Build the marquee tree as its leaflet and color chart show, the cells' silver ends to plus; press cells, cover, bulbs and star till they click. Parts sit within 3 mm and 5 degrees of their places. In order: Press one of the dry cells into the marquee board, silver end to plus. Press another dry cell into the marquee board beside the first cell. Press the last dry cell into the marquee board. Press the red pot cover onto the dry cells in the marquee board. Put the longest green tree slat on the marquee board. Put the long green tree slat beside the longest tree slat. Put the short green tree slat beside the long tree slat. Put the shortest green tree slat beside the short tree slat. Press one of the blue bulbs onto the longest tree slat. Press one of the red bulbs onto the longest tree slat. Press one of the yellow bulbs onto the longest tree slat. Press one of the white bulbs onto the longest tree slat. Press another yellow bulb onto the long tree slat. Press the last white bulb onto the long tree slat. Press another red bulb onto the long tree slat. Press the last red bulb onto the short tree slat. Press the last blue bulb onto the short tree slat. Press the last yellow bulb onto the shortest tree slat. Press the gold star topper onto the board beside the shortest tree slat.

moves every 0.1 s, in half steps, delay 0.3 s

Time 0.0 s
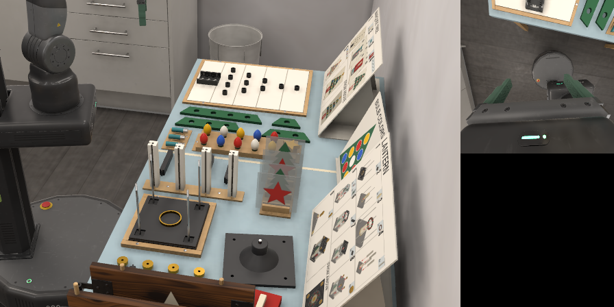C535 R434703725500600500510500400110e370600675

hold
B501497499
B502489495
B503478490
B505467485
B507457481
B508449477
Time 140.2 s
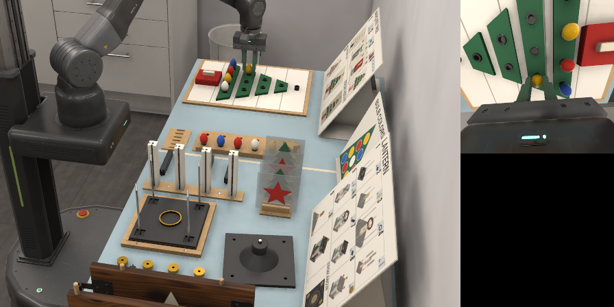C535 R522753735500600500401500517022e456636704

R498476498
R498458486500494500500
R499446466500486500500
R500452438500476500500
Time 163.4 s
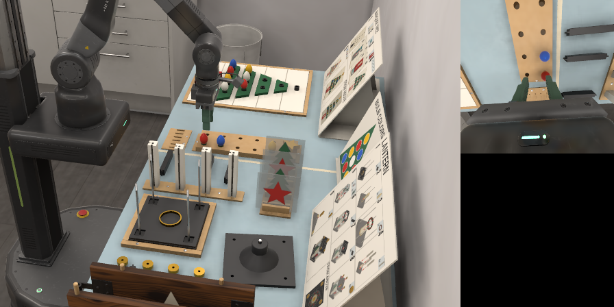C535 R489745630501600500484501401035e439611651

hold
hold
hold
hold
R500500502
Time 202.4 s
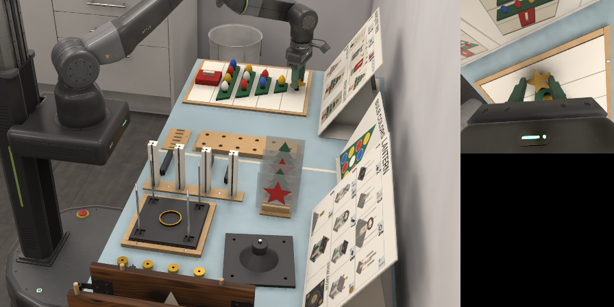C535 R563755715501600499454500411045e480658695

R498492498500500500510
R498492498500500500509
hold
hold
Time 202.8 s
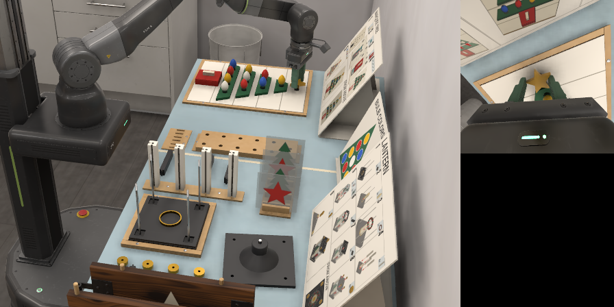C535 R563755715500600499454500411045e480658695

R498490498
R498476498
R488452496
R472430489
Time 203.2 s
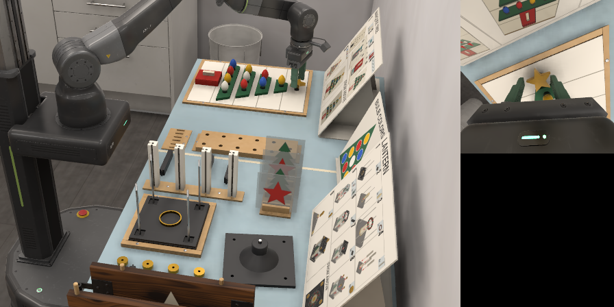C535 R563754715500600499454500411054e480657695

R454416483500500500540
R439416478500500500540
R429424474500500502540
R423430472500500502540
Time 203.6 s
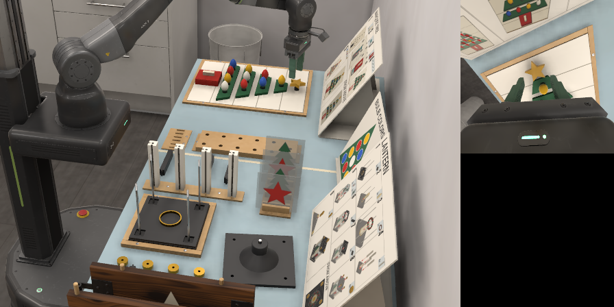C535 R559743714501600499454500411054e476651693

R421434472500500500540
R423438474500500500526
R437450476
R456466483
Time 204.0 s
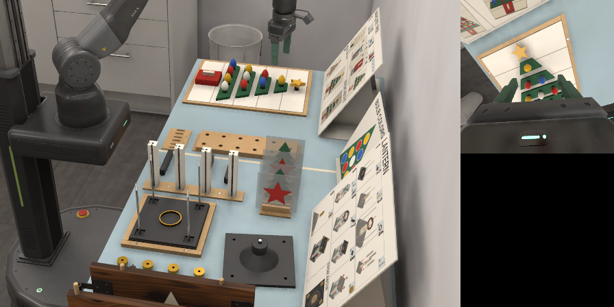C535 R544727708500600500454500411093e463633688

R476482491
hold
R496498498
hold
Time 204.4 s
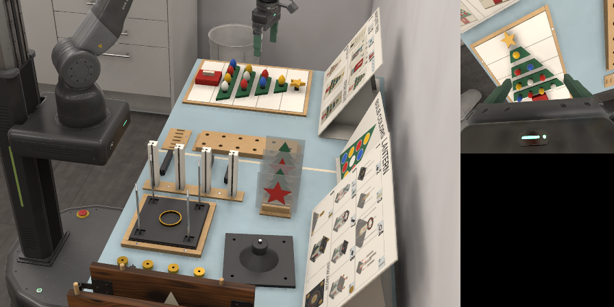C535 R532717704501600500454500411110e451621683

hold
hold
hold
hold
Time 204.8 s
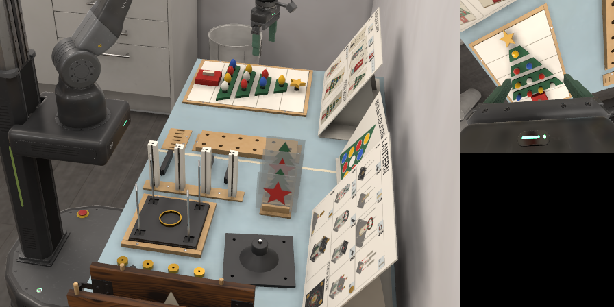C535 R532717704500600499454500411110e450620682

hold
hold
hold
hold
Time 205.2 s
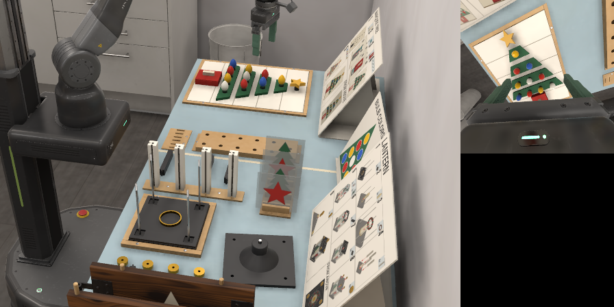C535 R532717704500600499454500411110e450620682

done
